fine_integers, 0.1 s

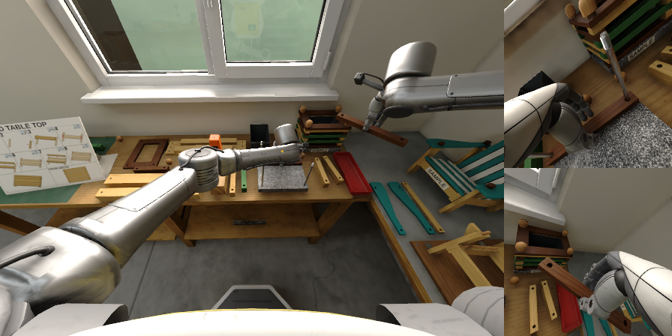R 625 -401 331, -1 0 -100, 75 -67 -1, 19, tips 16 32 134, 25 68 135, 7 67 135, -11 66 131. L 721 -150 54, -13 -1 -99, -99 3 13, 33, tips 15 -26 134, 25 -75 135, 7 -76 135, -12 -76 131. Base. Head 0 49. Camera 135 -3 668, 66 0 -75, 0 -100 0
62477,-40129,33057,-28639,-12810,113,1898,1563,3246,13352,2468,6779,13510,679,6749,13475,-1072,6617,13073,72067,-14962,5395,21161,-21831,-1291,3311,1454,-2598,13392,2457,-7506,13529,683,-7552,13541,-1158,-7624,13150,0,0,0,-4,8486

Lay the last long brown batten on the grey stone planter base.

62450,-40105,33098,-28638,-12810,108,423,761,6035,12255,2239,5139,12931,640,5962,13169,-1073,6165,12871,72109,-14975,9461,21166,-21833,-1294,3469,1473,-2511,13392,2456,-7634,13529,681,-7630,13539,-1181,-7758,13154,8,20,-2,-6,8486
